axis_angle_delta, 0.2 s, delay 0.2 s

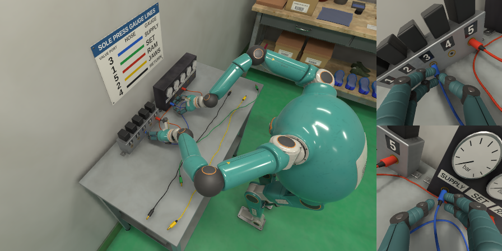R 668 132 45, 83 13 -54, 42 -78 46, 17, tips 0 -18 145, 12 16 146, -12 16 146. L 643 358 47, 84 4 -54, -25 -86 -45, 1, tips 0 7 146, 12 -14 146, -12 -8 147. Base. Camera 119 792 945, 36 -51 -78, -81 -58 1

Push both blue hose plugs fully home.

right position: 0.0 0.0 0.0; gripper: 1.7; thumb: 0.0 0.0 0.0; index: 0.0 0.0 0.0; middle: 0.0 0.0 0.0
left position: 0.2 0.0 0.0; gripper: 0.0; thumb: 0.0 -0.7 -0.6; index: 0.0 0.0 0.0; middle: 0.0 1.2 -0.7
base: 0.0 0.0 0.0
